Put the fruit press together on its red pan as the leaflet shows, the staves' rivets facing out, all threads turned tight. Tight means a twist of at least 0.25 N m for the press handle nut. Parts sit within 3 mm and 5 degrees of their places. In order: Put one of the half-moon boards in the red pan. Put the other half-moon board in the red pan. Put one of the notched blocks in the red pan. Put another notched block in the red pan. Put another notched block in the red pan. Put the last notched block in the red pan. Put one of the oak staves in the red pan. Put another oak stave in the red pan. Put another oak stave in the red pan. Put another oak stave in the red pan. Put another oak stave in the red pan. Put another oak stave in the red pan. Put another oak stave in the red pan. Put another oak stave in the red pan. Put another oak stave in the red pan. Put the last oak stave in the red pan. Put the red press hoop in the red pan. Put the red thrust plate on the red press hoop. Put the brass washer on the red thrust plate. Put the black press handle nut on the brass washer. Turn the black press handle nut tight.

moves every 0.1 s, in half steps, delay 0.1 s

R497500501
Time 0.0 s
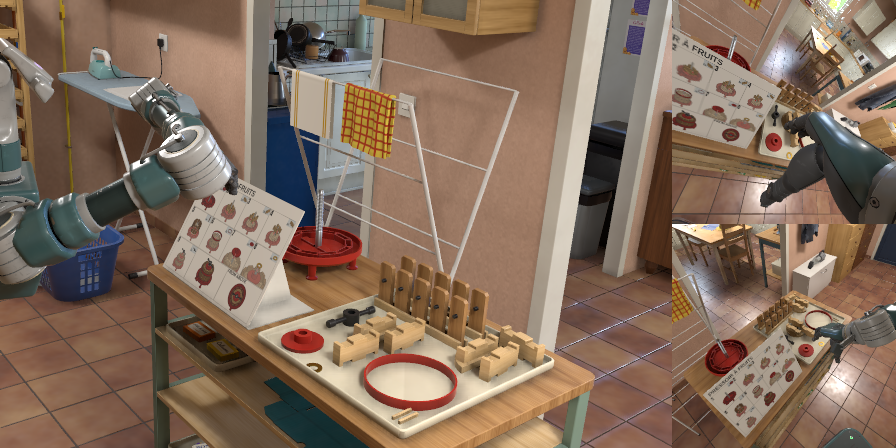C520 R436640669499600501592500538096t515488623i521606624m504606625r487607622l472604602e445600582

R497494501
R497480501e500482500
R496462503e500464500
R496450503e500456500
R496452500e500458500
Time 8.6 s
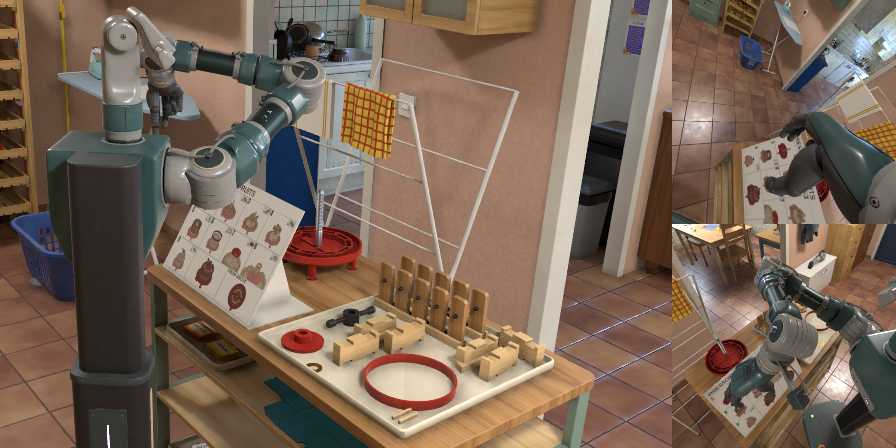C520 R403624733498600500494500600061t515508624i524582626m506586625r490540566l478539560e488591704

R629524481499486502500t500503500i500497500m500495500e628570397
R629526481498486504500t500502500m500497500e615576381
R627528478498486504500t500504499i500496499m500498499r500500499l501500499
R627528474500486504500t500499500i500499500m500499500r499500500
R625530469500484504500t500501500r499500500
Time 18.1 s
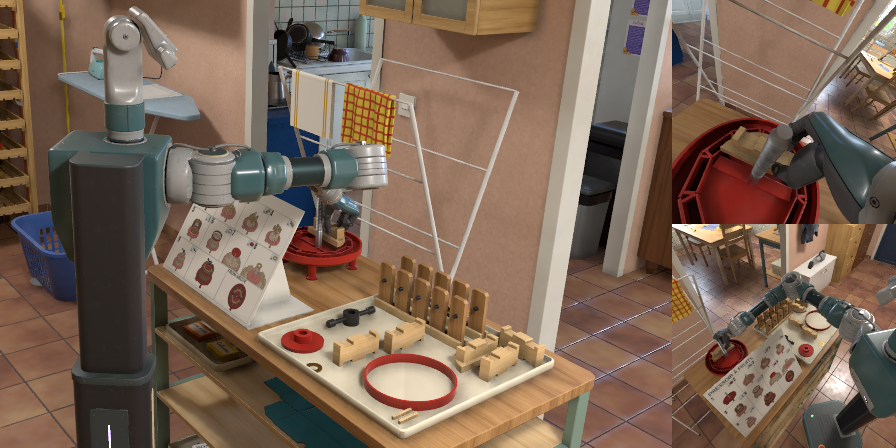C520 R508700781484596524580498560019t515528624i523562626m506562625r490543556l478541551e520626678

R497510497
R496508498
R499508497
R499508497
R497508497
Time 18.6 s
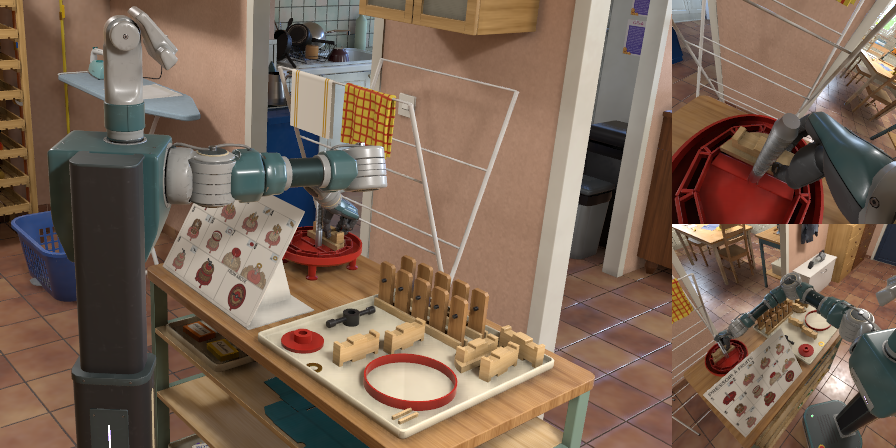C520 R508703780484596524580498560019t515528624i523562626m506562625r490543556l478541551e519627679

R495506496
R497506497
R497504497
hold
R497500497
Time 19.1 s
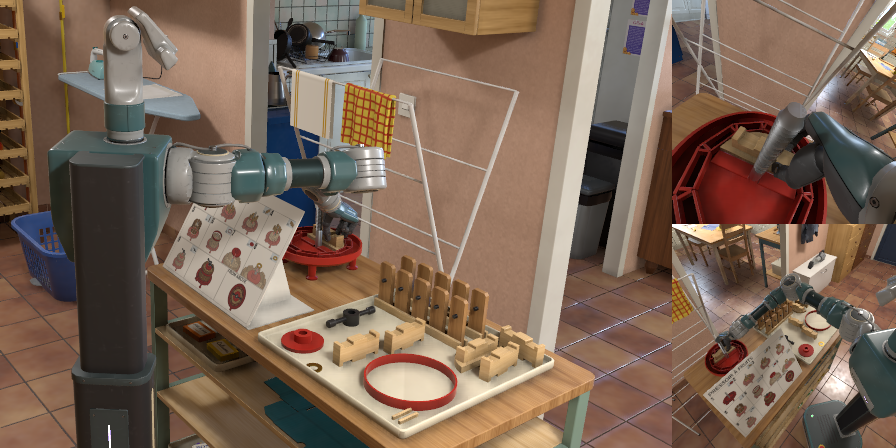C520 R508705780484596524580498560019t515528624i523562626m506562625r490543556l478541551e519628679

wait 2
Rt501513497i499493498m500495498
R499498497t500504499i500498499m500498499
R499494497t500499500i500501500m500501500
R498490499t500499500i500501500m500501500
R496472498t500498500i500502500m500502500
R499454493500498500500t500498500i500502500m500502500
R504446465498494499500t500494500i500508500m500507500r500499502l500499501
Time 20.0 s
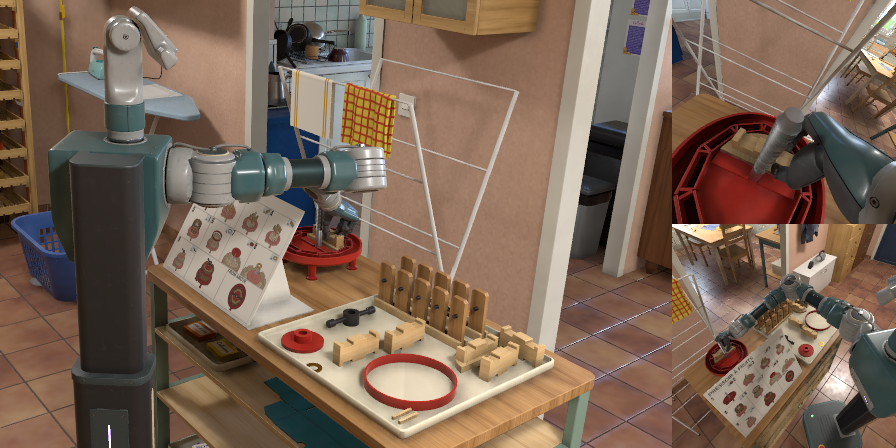C520 R508703780484596524580498560023t515526624i524564626m506564625r490543556l478541551e520627679

R510450428494486498500t500491500i500511500m500511500r500498504l500499503
R516468396491478496500t500494500r500497505l501498506
R520488376489472495500r500499506
R520500370487466495500r500499504
R520502372486462492500r500500504l500500502
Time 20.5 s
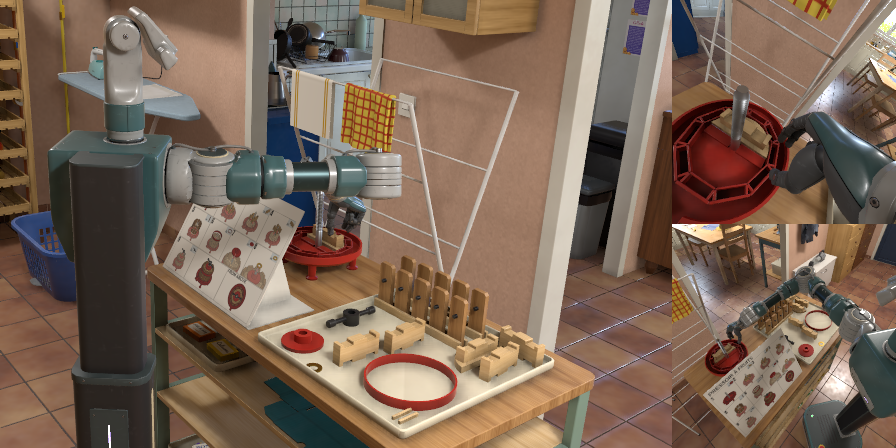C520 R512693760484597516570500571042t515518624i524575626m506575625r490540562l479539556e527625657

R520502376485460490500r500500502l500500502e503510376
R522502377485460490500r500500502e494514377
R525502379486458488500l500500502e486512380
R531502381486456486500e478504383
R538504384487454484500e472500394
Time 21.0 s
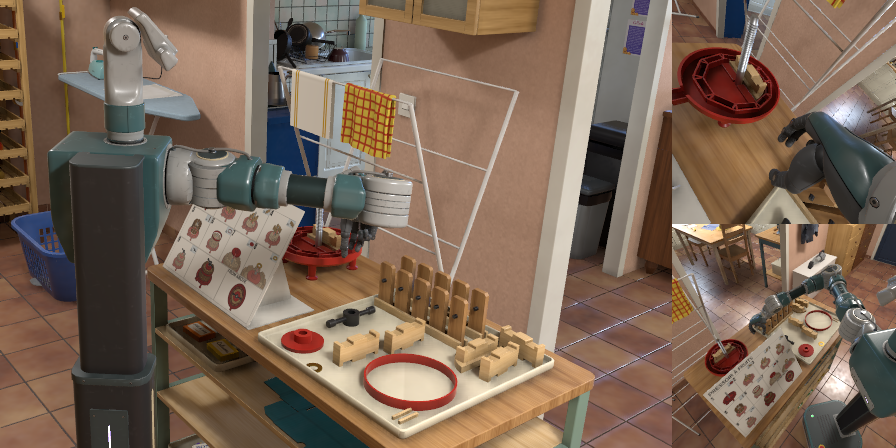C520 R519694727491600499541505591043t515517624i524575626m506575625r490540566l478539559e528628624

R546506387489454485500e467492400
R553508390490454483500e463492410
R559508392492456482500e460490417
R565510399495456481500e461494430
R572512402495456481500e465498443
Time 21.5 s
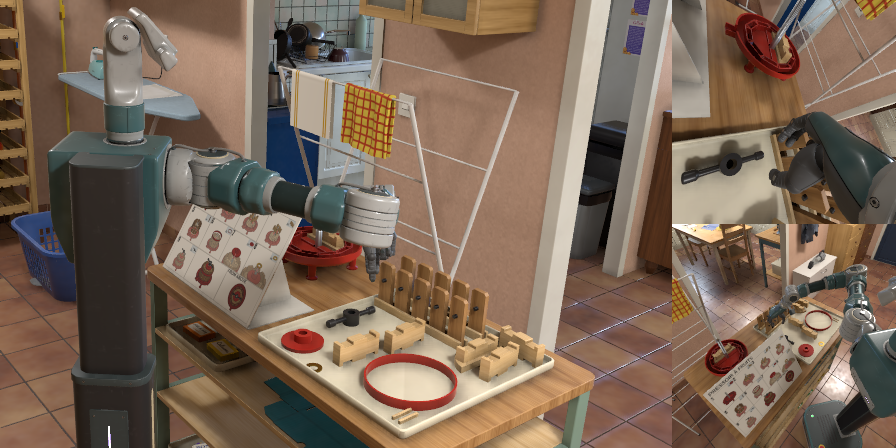C520 R533696697509599490503510599043t515517624i524575626m506575625r490540566l478539560e518626598

R579514407495456481500e469514455
R584514409497456480500
R587516412499458480500
R590516411499460480500
R590514411500462483500
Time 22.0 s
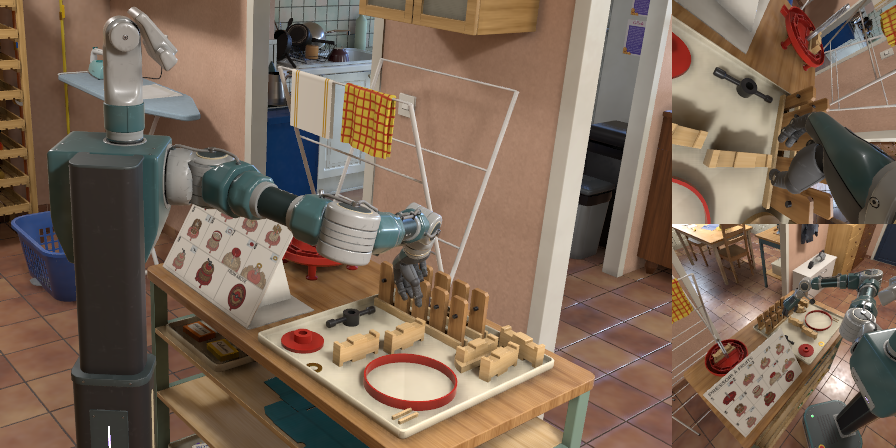C520 R555699672529596495468515593043t515517624i524575626m506575625r490540566l478539560e509630585

R589514413502466486500
R581516427501472487500
R572518445500480489500
R553518470500488494500
R535518493500494496500
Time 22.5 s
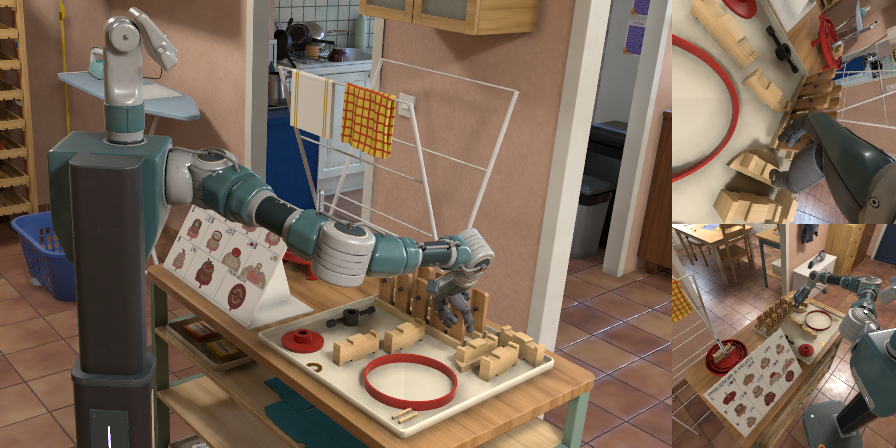C520 R578703651540591506446519582043t515517624i524575626m506575625r490540566l478539560e508638586

R516510502
hold
R497498501
hold
R497502501t500503500i500496500m500497500
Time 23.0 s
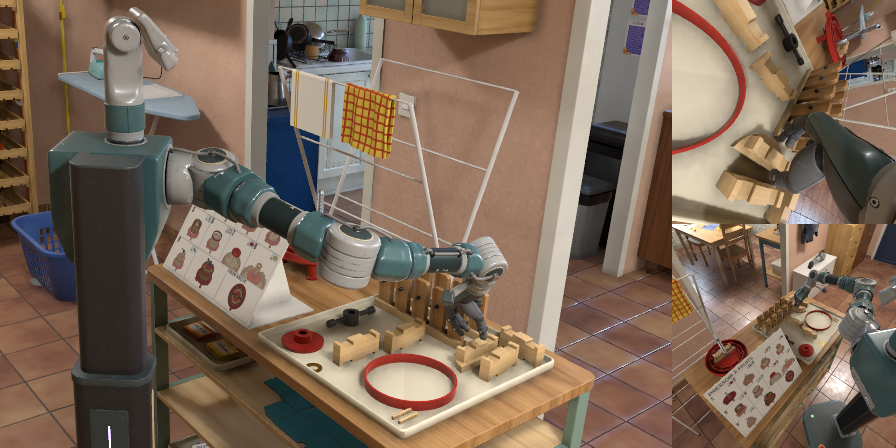C520 R584706650542591507444519580043t515517624i524575626m506575625r490540566l478539560e511640589

R497510501t500505500i500494500m500495500
R497520501i500494500m500495500
R497530501t500504500i500494500m500495500
R498536499t500504500i500494500m500495500
R497534501t500504500i500494500m500495500
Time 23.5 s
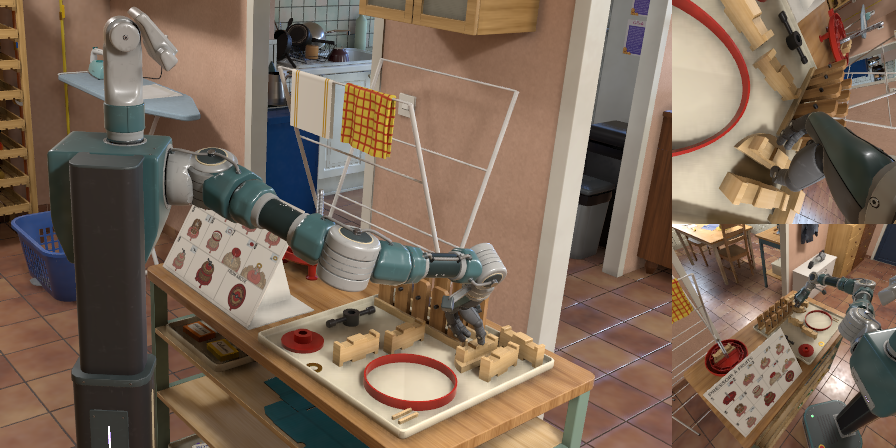C520 R584710650542591507444520580032t515522624i524568626m506570625r490540566l478539560e511642590

R497526501t500504500i500499500m500495500
R497516501t500504500m500495500
R497506501t500499500m500495500
Rt501506499i500495499m500498499l501500499
R497502501t501514496i499492498m500496497r500500497l501500497
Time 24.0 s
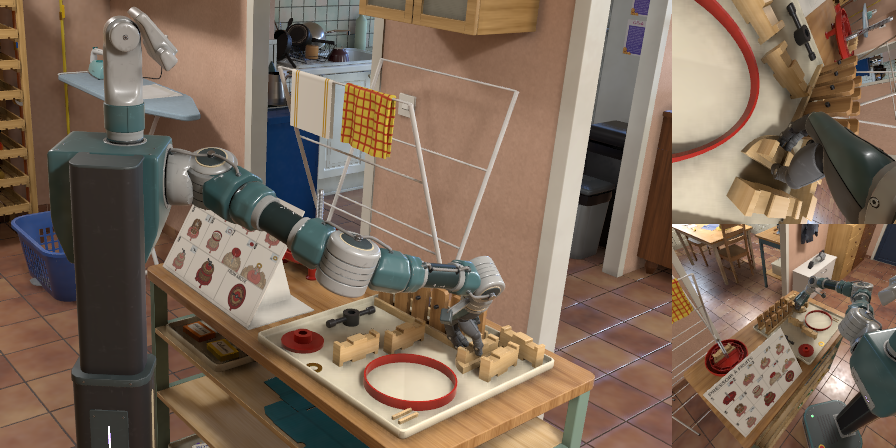C520 R584716650542591507444520581023t515525625i523564625m506563626r490540566l478539560e511645591

Rt502520494i499490497m500493496
Rt502517495i499493498m500494497r500500497l501500497
Rt502518495i499492498m500493498r500500497l501500497
Rr500500497
R497496501r500500497l500500498
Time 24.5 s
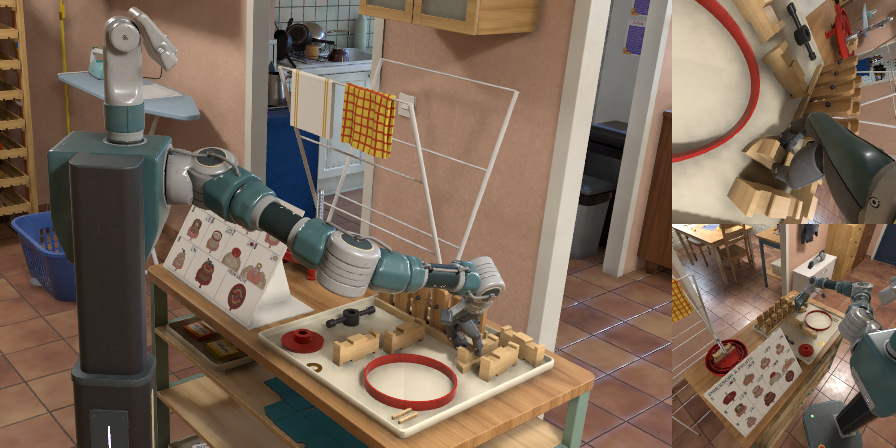C520 R584716650542591507444519581020t515527624i524562625m506563624r490540562l479539556e511645591

R497480501r500500497l500500498
R497458503t501515496i499493498m499494498l500501498
R497424503t501511497i499494498m499495497r500501498l500501498
R497396503
R495374502t501513496i499492497m500494497l500501499
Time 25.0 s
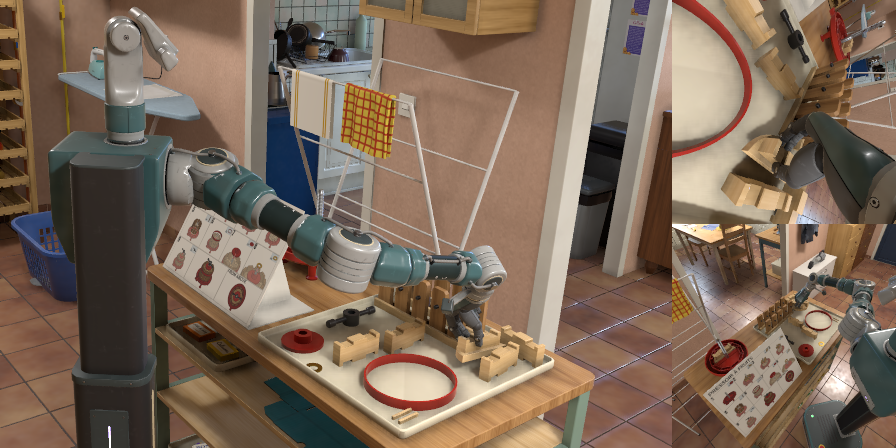C520 R584708650542591507444520580020t515528624i524563626m506563625r491540558l479540552e510641589

R490368509t501515496i499491497m500493497r499501499
R474378533500498500500t502516495l500501499
R452400560500494500500r499501499
R432436583502484501500i498491497r500502499
R421468593502476501500m500492497
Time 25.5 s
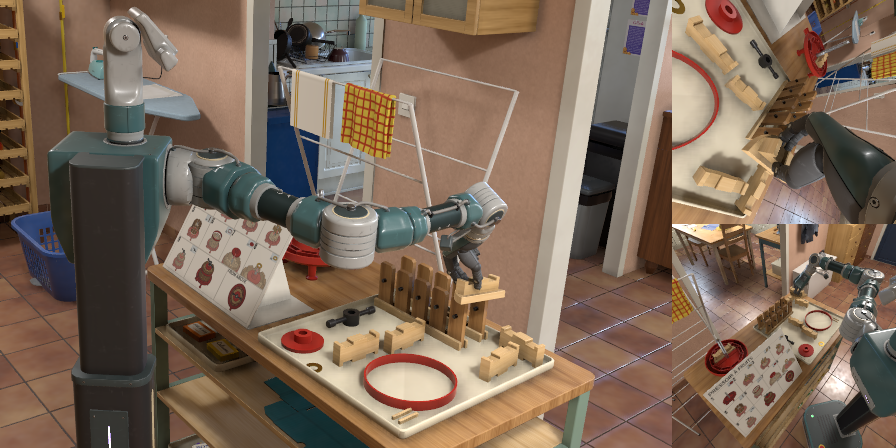C520 R578677656542591508442520579019t515528624i524563625m506563625r490541556l478541551e510629586

R417496598502470501500
R418510596502466501500
R419518594502462501500
R419520592502460501500
R421520593502458501500
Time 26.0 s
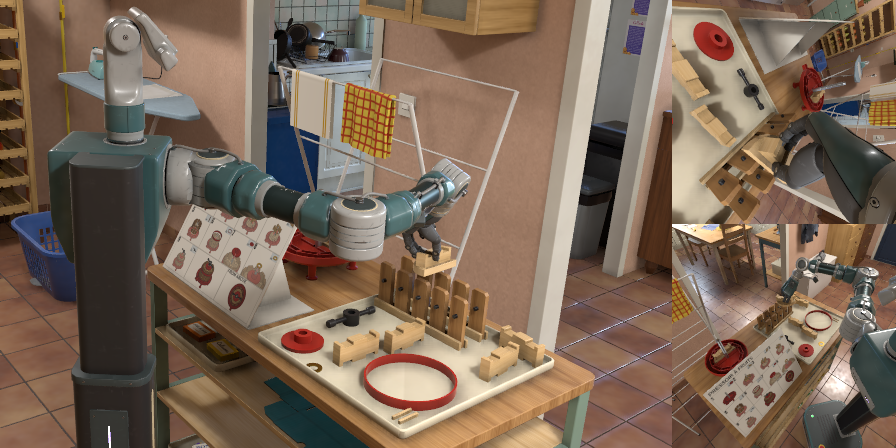C520 R557675681537591520423519561019t515528624i524563625m506563625r490543556l478541551e515628592

R424518592504456502500
R425518590504456502500
R423520588504456502500
R425520588502454501500
R425518588502454501500
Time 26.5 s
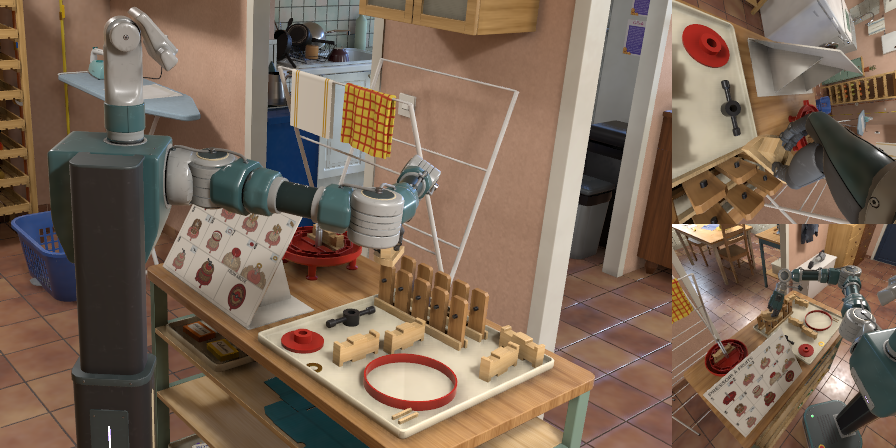C520 R537681705526590534405517526019t515528624i524563625m506563625r490543556l478541551e523628609

R425518590504456502500
R426518591504456502500
R426518591502456501500
R426520591502458501500
R428522594501460503500
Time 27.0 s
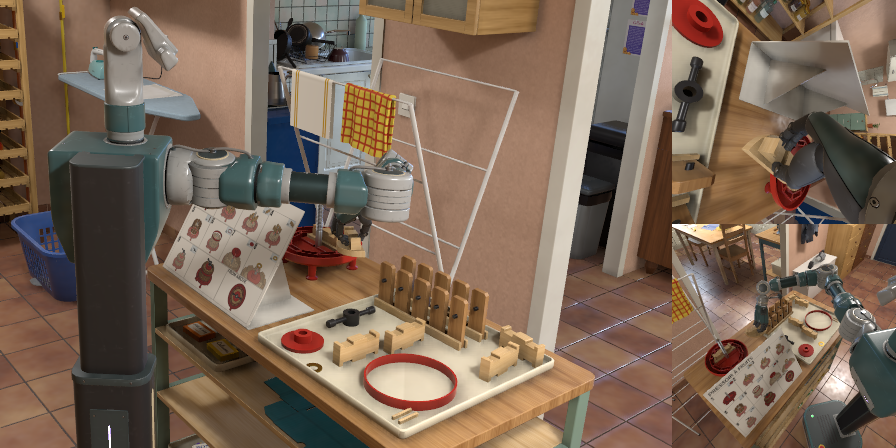C520 R517686730508590543402516486019t515528624i524563625m506563625r490543556l478541551e529626637

R429520594501462503500
R430522597502466501500e470494632
R435522597502468501500e459498628
R446522586502474501500e453504617
R459518574502482501500
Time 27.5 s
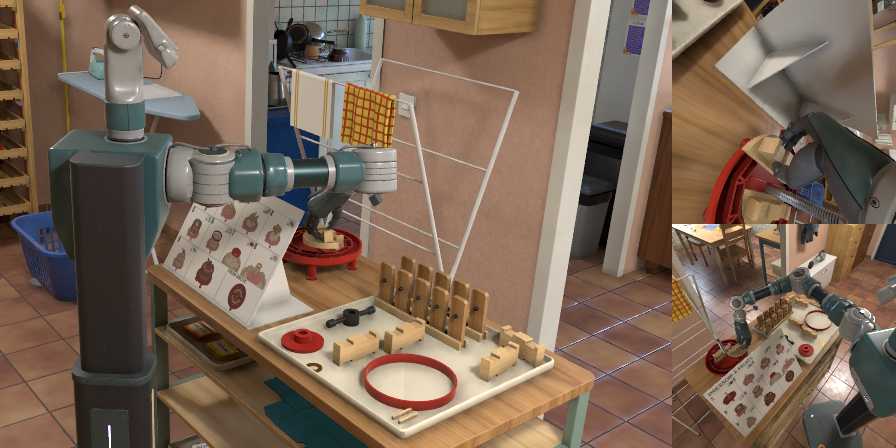C520 R498693756492590543412514454019t515528624i524563625m506563625r490543556l478541551e523624672

R472512553502490501500
R482508534
R492504514501498498500
hold
hold
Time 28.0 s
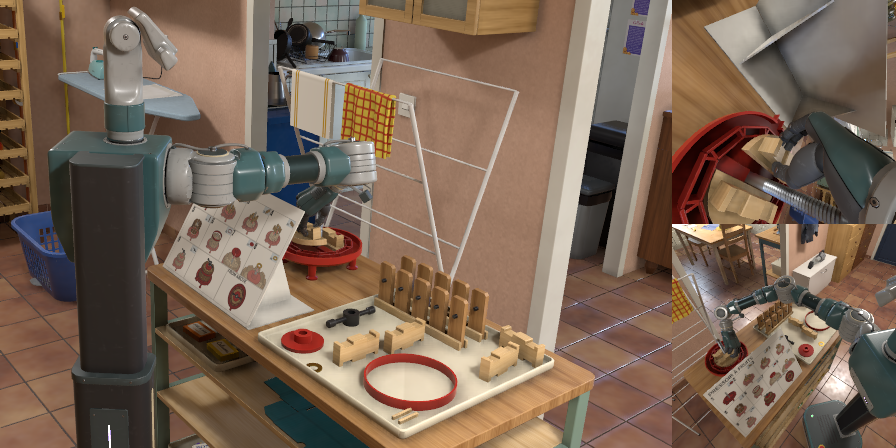C520 R491697770487590542417513446019t515528624i524563625m506563625r490543556l478541551e514627687

hold
R498498499502500501500
R501500498503500503500
R505504498505498504500
R508508497504498506500
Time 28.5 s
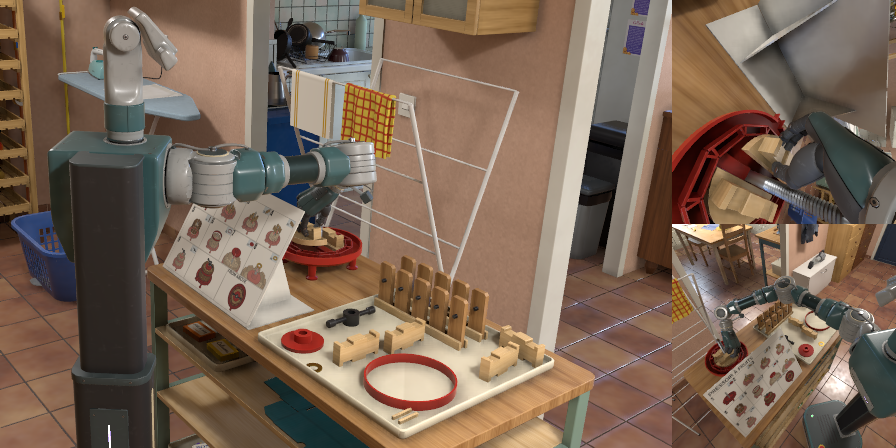C520 R492697770486589543417513446019t515528624i524563625m506563625r490543556l478541551e514627687

R508508497506498507500
R505506498506498507500
R505506498504498506500t500516496
R503506497503498503500
R501508498
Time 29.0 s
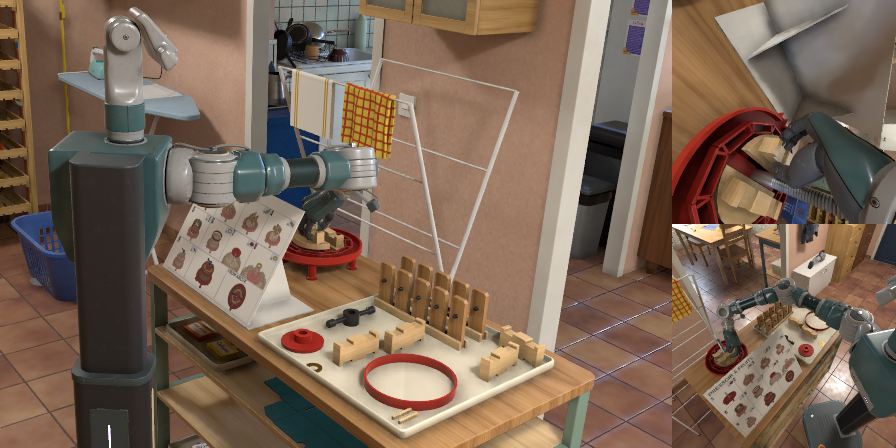C520 R494700770480586547417511445019t515528624i524563625m506563625r490543556l478541551e515630687

R497510497
R497510497
R497508497
R497508497
R499510497
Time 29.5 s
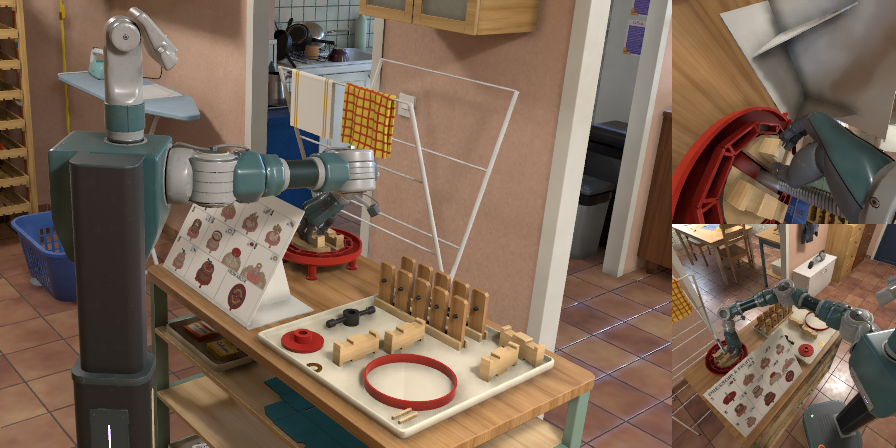C520 R494703770480586547418511444019t514528624i524563625m506563625r490543556l478541551e514631687

R499508497
R498506499
R498504499e495516502
R499504497e496518505
hold
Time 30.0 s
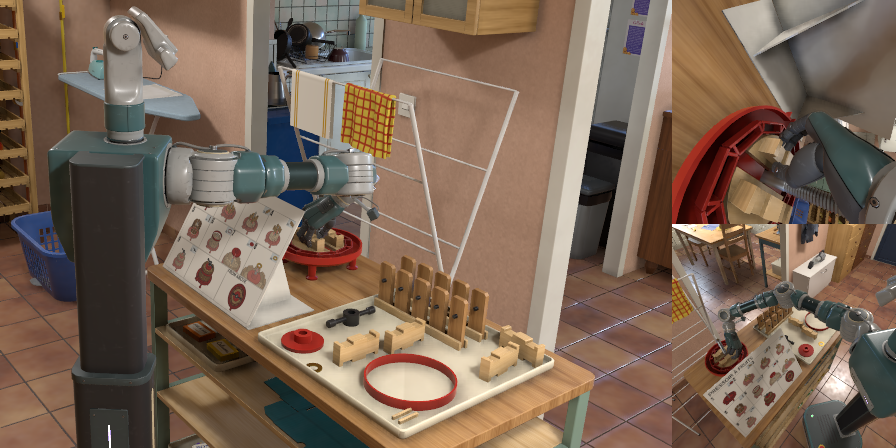C520 R494705770480586547418511444019t514528624i523563625m506563625r490543556l478541551e513633688

Rt502516495
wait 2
Rt501510498i500495499m500496499
R499498497t500502500i500499500m500499500
R499496497t500499500i500501500m500501500
R497490497t500499500i500501500m500501500
R497474497t500498500i500502500m500502500
R499458493t500498500i500503500m500503500
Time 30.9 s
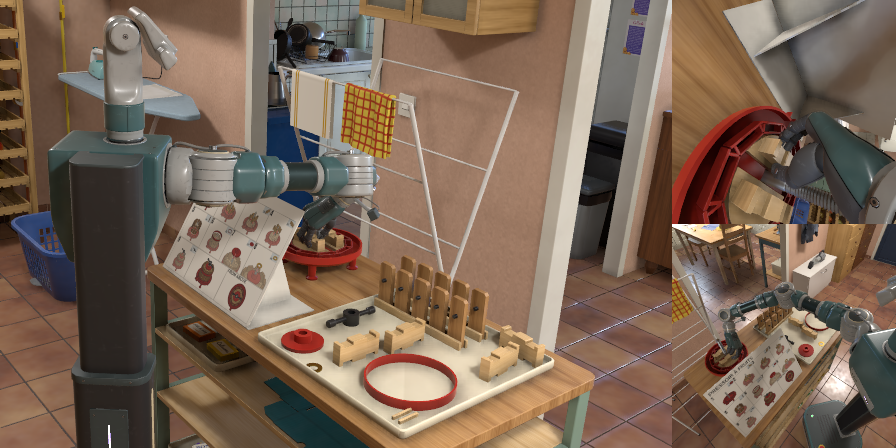C520 R495705770480586547418511444023t515526624i524564626m506564625r490543556l478541551e514634688

R509448473498506499500t500493500i500508500m500508500r500499502l500499501
R522452446496514498500t500492500i500510500m500510500r500499504l500499503
R536472416493524497500r500497505l501498506
R544494397488532497500r500499506
R546506391486538498500t501499500l500500503
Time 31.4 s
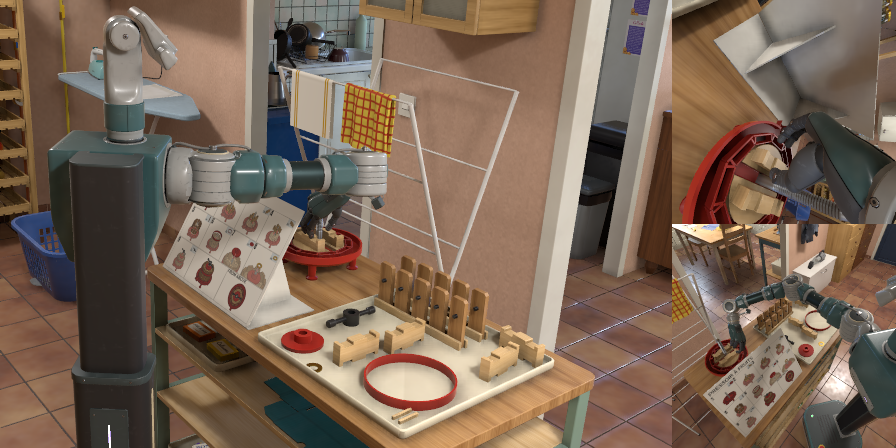C520 R499695760486588546413511452041t514518624i524575626m507575625r490541560l478540554e522629674

R545508393483542500500r500501503l500500503
R546508398483544500500r500500502l500500502
R549506401483546500500
R551506402482548501500r500499501l500500501
R552506404481548505500r500499501
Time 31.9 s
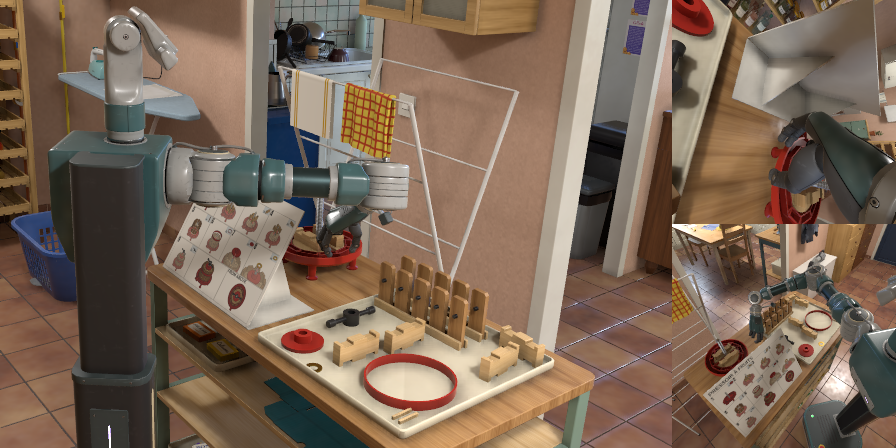C520 R514697732503594535401508488043t515517624i524576626m507576625r490541565l478539559e529626645

R555508408481548505500
R557508409483548506500
R558508409484548508500e488502422
R563506409485546509500
R567508409485546509500
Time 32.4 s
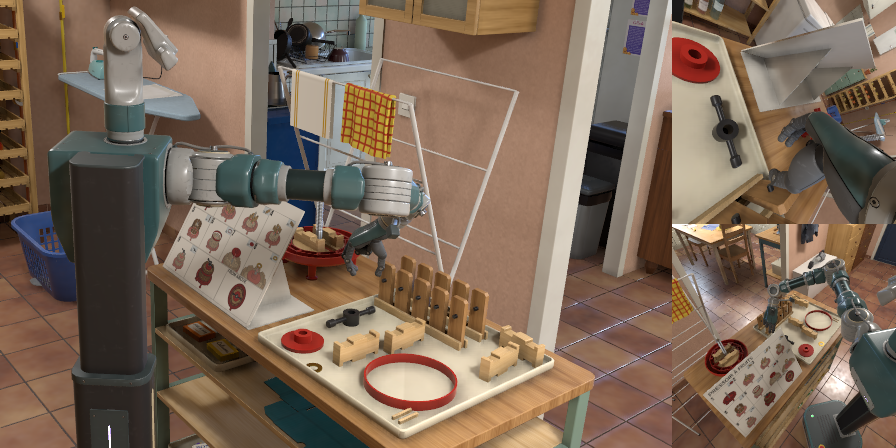C520 R529699707509598516405504531043t515517624i524576626m507576625r490540566l478539559e527622622

R568508407485544509500
R569508409489540511500
R567510410491536511500
R558512420493530508500
R547514433493522506500
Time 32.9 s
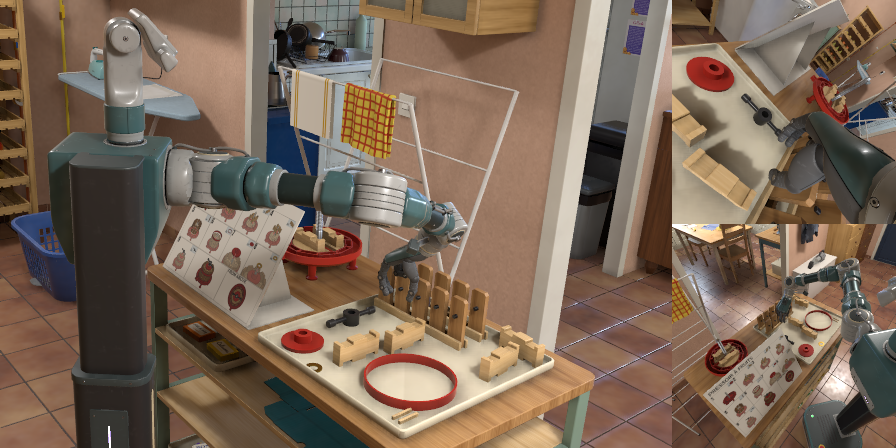C520 R547702683503600503423500564043t515517624i524576626m507576625r490540566l478539559e523621608

R529516449497512503500
R515514467
R506508485498502499500
R500502496
hold
